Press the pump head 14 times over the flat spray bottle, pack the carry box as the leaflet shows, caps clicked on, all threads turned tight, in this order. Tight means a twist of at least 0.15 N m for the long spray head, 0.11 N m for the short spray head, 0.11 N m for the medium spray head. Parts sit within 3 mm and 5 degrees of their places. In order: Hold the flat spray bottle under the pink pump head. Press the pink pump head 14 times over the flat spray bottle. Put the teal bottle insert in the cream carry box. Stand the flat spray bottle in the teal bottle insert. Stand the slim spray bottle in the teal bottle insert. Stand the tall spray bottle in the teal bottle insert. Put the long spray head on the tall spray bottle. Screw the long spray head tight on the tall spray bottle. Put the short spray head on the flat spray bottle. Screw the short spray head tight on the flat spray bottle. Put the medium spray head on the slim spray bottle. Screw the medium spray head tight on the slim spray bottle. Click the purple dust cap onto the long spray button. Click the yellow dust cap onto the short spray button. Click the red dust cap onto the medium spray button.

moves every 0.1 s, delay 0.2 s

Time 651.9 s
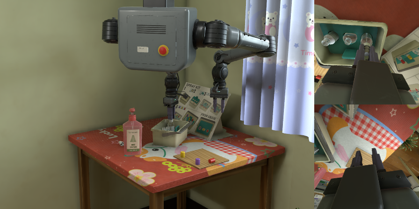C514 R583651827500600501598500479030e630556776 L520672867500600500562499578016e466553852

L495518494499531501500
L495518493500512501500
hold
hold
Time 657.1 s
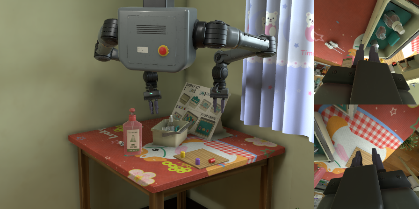C514 R583651826500600500598500479030e630556776 L492662857514595471598482489018e423570845

L468499488487487500500
L468499488487487500500
L468501489486488501500
L468504489486488501500
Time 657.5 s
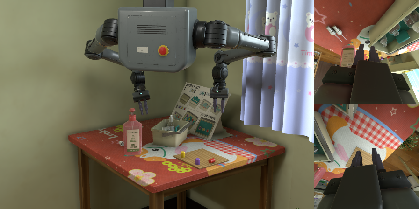C514 R583651826500600500598500479030e630556776 L478662852522587457597481512018e411568841

L469511489487488502500e489502493
L468520488486488502500e497503497
L470530490487489502500e507511499
L473538491488491503500e519520500
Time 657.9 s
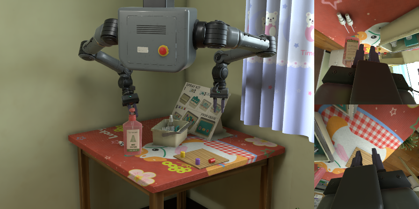C514 R583651826500600500598500479030e630556776 L464667847529577444594488533018e407569838

L478538491490493502500e526523502
L482533493492494502500e529520503
L487524496495496502500e525515503
L493514499497498501500e517510501
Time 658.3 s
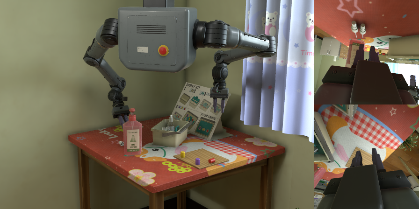C514 R583651826500600500598500479030e630556776 L454682843535569436589498546018e418578839

L496507500e510506500
L497503500
L499501500
hold
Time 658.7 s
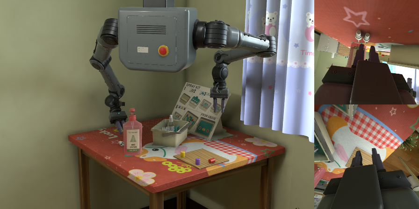C514 R583651826500600500598500479030e630556776 L451686843535567435588500547018e423581839

hold
L500500500500499500500
hold
hold
